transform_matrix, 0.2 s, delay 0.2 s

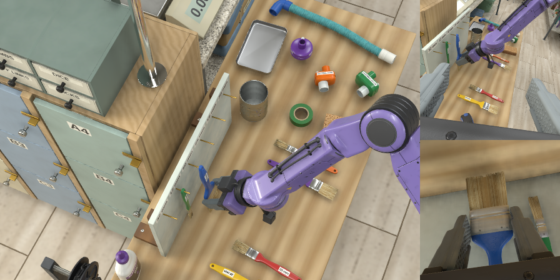R 619 -258 95, 66 0 -75, 0 100 0, 49. L 444 105 437, 17 -92 -36, -98 -20 4, 94. Camera 299 275 1682, 22 -37 -90, -91 -41 -5
right matrix: -0.748 0.002 0.664 0.619 0.001 1.000 -0.002 -0.258 -0.664 -0.001 -0.748 0.095; gripper: 0.049
left matrix: 0.106 -0.980 0.170 0.444 -0.346 -0.197 -0.918 0.105 0.932 0.039 -0.359 0.437; gripper: 0.094

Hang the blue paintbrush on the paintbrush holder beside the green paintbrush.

right matrix: -0.695 -0.004 0.719 0.642 -0.004 1.000 0.002 -0.258 -0.719 -0.001 -0.695 0.091; gripper: 0.039
left matrix: 0.106 -0.980 0.170 0.444 -0.346 -0.196 -0.918 0.105 0.932 0.038 -0.359 0.437
